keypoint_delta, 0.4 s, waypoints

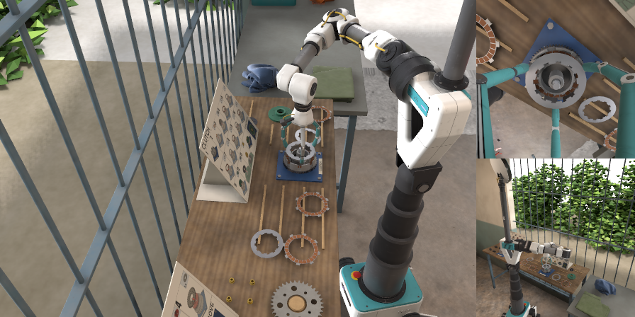R 179 1168 1278, 1 100 0, 3 0 100, 105, tips 0 -59 199, 52 29 200, -51 30 200. Base. Camera 1257, -4 68 73, 100 5 0

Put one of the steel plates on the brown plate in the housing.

R500512501500500514497502485t500501500i497499500m503499500 B500501500
